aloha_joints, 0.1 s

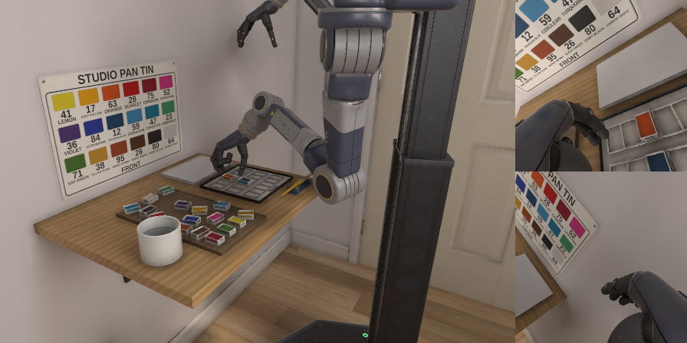R joints 92 88 -45 111 93 -98 18, 366 -383 409, 0 0 -100, 100 0 0, 96, tips 15 -12 123, 21 106 124, 4 106 125, -13 107 122, -28 104 102. L joints -80 16 32 97 -33 -80 38, 391 -80 67, 2 0 -100, -99 10 -2, 44, tips 15 -17 124, 24 -76 125, 7 -76 125, -10 -41 64, -22 -40 57. Torso joints 674. Base. Camera 117 965 495, 17 -91 -37, -98 -18 0
[-1.400, 0.274, 0.559, 1.689, -0.574, -1.395, 0.669, 0.46, 0.015, -0.017, 0.124, 0.024, -0.076, 0.125, 0.007, -0.076, 0.125, -0.010, -0.041, 0.064, -0.022, -0.040, 0.057, 1.608, 1.535, -0.781, 1.939, 1.618, -1.708, 0.320, 1.00, 0.015, -0.012, 0.123, 0.021, 0.106, 0.124, 0.004, 0.106, 0.125, -0.013, 0.107, 0.122, -0.028, 0.104, 0.102, 0.674, 0.000, 0.000, 0.000]

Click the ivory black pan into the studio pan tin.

[-1.358, 0.304, 0.587, 1.663, -0.642, -1.429, 0.751, 0.46, 0.015, -0.017, 0.124, 0.024, -0.076, 0.125, 0.007, -0.076, 0.125, -0.010, -0.040, 0.065, -0.022, -0.040, 0.058, 1.609, 1.535, -0.781, 1.939, 1.618, -1.708, 0.319, 1.00, 0.015, -0.012, 0.123, 0.021, 0.106, 0.124, 0.004, 0.106, 0.125, -0.013, 0.107, 0.122, -0.028, 0.104, 0.102, 0.674, 0.000, 0.000, 0.000]
